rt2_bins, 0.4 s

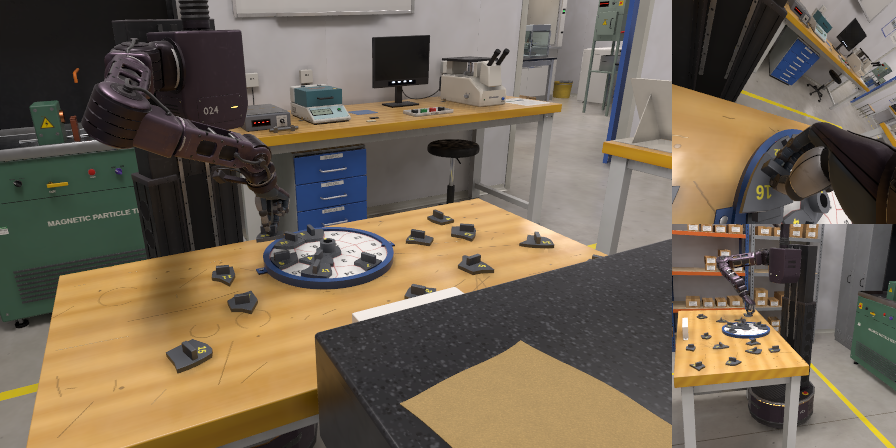R 300 -17 84, 10 -7 -99, -55 83 -12, 6, tips 12 29 104, 20 47 105, 5 48 105, -8 35 48, -18 34 43. Base. Camera 1172 -615 497, -69 63 -36, 68 73 -3

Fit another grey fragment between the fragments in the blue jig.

0 128 144 119 128 127 144 255 128 128 128 128 128 128 128 128 128 128 128 128 128 128 128 128 128 128
